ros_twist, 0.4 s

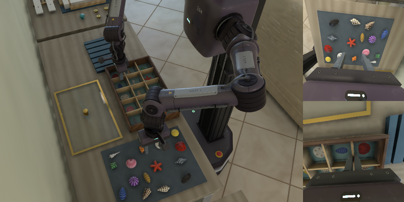R 437 -160 37, 0 0 -100, 0 -100 0, 5. L 463 360 164, 0 0 -100, 100 0 0, 50. Base. Camera 687 898 1198, -23 -57 -79, -93 37 0

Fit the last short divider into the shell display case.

right_twist: {linear: {x: -0.002, y: 0.001, z: 0.002}, angular: {x: 0.00, y: 0.00, z: 0.00}}
right_gripper: {position: 0.016}
left_twist: {linear: {x: 0.000, y: 0.000, z: 0.000}, angular: {x: 0.00, y: 0.00, z: 0.00}}
left_gripper: {position: 0.050}
cmd_vel: {linear: {x: 0.000, y: 0.000}, angular: {z: 0.000}}
